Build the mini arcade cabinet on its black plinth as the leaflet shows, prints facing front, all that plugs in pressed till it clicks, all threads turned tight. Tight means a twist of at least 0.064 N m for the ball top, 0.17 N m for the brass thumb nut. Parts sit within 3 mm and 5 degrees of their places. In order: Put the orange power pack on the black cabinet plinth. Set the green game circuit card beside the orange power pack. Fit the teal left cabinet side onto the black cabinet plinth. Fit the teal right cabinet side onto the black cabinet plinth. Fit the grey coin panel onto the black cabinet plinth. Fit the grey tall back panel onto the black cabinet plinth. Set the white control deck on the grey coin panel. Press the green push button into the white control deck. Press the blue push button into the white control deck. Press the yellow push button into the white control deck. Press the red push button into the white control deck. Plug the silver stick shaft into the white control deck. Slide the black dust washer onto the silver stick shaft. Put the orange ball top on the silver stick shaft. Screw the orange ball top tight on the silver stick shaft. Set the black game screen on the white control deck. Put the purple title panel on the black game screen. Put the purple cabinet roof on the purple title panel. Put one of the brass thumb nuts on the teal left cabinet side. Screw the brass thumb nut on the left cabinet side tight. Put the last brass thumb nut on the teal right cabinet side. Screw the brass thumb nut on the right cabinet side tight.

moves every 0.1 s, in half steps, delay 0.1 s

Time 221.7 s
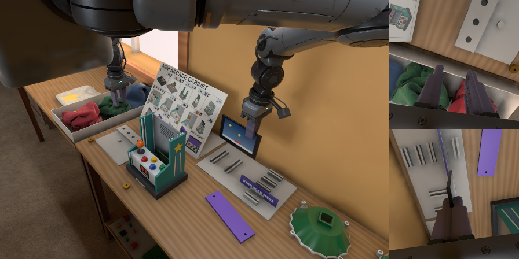C538 R552628401500600501428501431004e562520338 L423657490500600500441500419034e372533497

R398458509501498502500
R397458507e494484540
R400458508501500502500e491482547
R400458508e488484554
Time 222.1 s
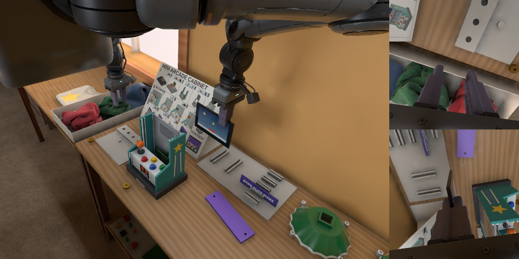C538 R529618403499600502428500430004e561517345 L423657490500600500441500419034e372533497

R397458507501500502500e482480562 Le503496501
R396458509e473462575
R397462507501500502500e464464580
R399470506e462476579
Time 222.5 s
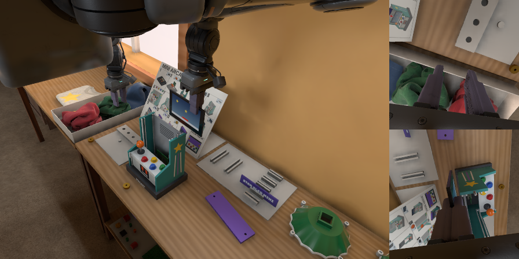C538 R503608405498600503428501430004e557512359 L423657490500600500441500419034e373533497

R410496507e461500575
R428522506
R459536502501500502500
R485536500
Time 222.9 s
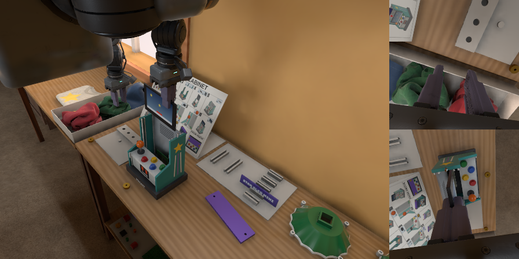C538 R485605406498600503428501430004e547511376 L423657490500600501441500419034e373532497

R498522501
hold
hold
hold
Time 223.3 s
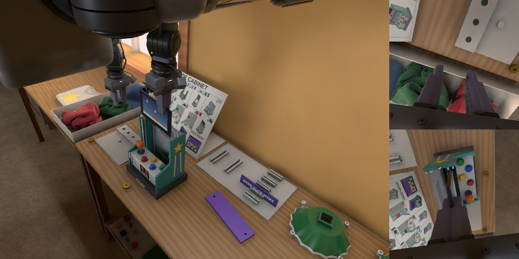C538 R482611406497600503428500430004e546515378 L423657490500600500441500419034e373532497

R502500499
R502502499
R502506499498500501500
R500508500
R500510500
